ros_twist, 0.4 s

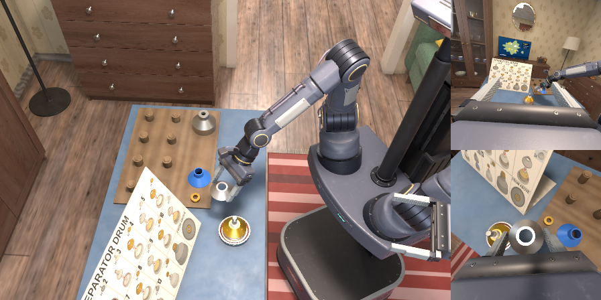R 536 -121 124, 55 9 -83, 17 -99 0, 75. L 300 288 412, 77 -64 -7, -63 -77 8, 110. Base. Camera 816 534 1213, -25 -57 -78, -91 41 0

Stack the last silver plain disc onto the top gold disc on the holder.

right_twist: {linear: {x: -0.004, y: 0.181, z: 0.000}, angular: {x: 0.00, y: 0.01, z: 0.34}}
right_gripper: {position: 0.064}
left_twist: {linear: {x: 0.000, y: 0.001, z: 0.000}, angular: {x: 0.00, y: 0.00, z: 0.00}}
left_gripper: {position: 0.110}
cmd_vel: {linear: {x: 0.000, y: 0.000}, angular: {z: 0.000}}
